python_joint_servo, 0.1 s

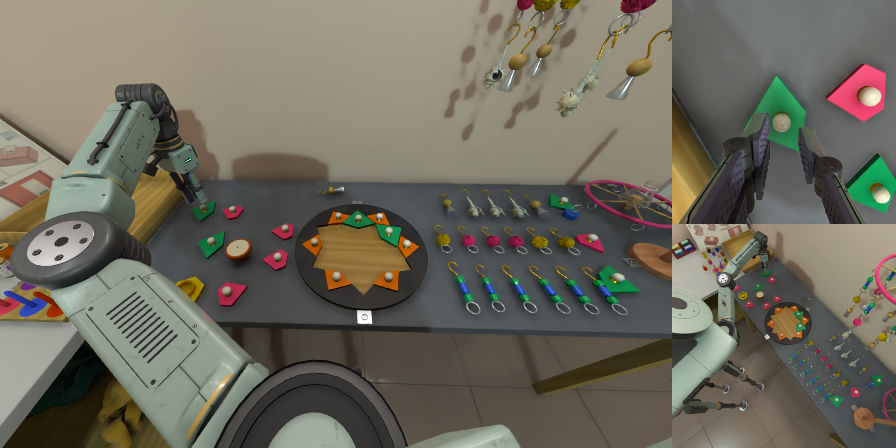R joints -50 102 82 53 -96 -103 31, 829 251 66, 0 -1 -100, -58 -81 1, 25. Torso joints 608. Base. Head -13 45. Camera 235 -19 461, 69 -16 -70, -23 -97 0
arm.servo_j([-0.873, 1.779, 1.436, 0.932, -1.669, -1.804, 0.536])
arm.gripper.move(0.025)
torso.move(0.608)
base.move(0.000, 0.000, 0.000)
head.move(-0.234, 0.780)

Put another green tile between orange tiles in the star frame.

arm.servo_j([-0.874, 1.768, 1.441, 0.940, -1.656, -1.791, 0.515])
